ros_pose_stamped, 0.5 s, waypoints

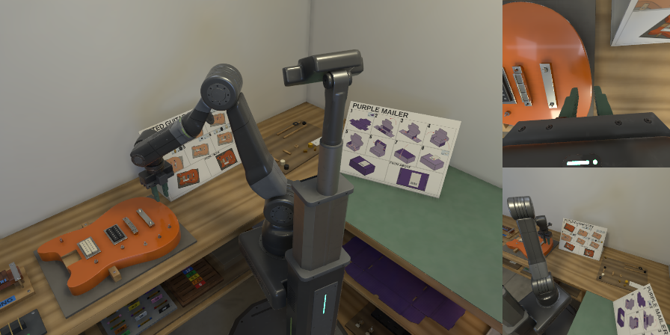R 349 345 974, 0 0 -100, 34 -94 0, 27. Base. Camera -783 451 1869, 75 -31 -59, -40 -91 -4
pose: {position: {x: 0.3489, y: 0.3447, z: 0.9742}, orientation: {x: 0.985, y: 0.173, z: -0.001, w: 0.001}}
gripper: {position: 0.0270}
base: {forward: 0.0000, left: 0.0000, turn_left: 0.000}

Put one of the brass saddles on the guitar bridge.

pose: {position: {x: 0.3894, y: 0.1499, z: 0.9753}, orientation: {x: 0.965, y: 0.262, z: -0.001, w: 0.002}}
gripper: {position: 0.0180}
